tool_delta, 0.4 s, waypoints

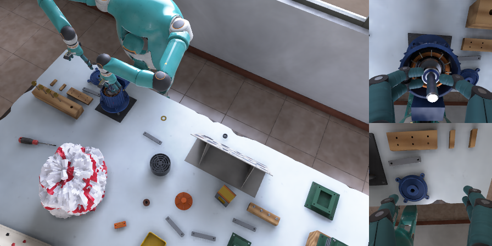R -553 1381 1102, 0 100 1, -88 -1 47, 126, tips 0 -74 145, 12 73 147, -12 73 147. L -350 1357 907, -4 100 0, -88 -4 47, 26, tips 0 24 130, 12 -20 130, -12 -20 130. Base. Camera 1529, 3 89 46, 100 -4 0

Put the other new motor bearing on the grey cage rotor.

R500500500t500500500i500500500m500500500 L500500499500500500502t500502500i500498500m500498500 B500500500
